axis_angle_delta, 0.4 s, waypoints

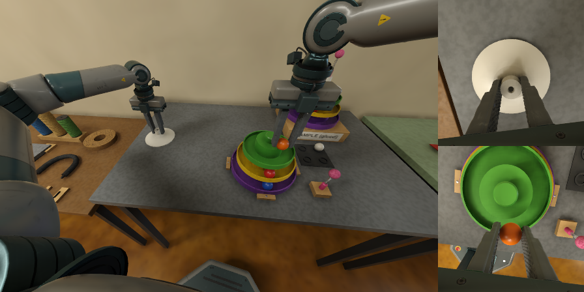R 484 -74 1039, 1 -1 -100, 16 -99 1, 34. L 594 448 891, 0 0 -100, 16 -99 0, 31. Camera 134 24 1324, 70 19 -69, 26 -97 0

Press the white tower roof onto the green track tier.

right position: -1.2 1.4 -4.7; rotation: 0.73 0.67 0.07 0.6; gripper: 3.0
left position: 0.0 0.0 2.4; rotation: 0.21 -0.98 0.04 0.1; gripper: 2.1
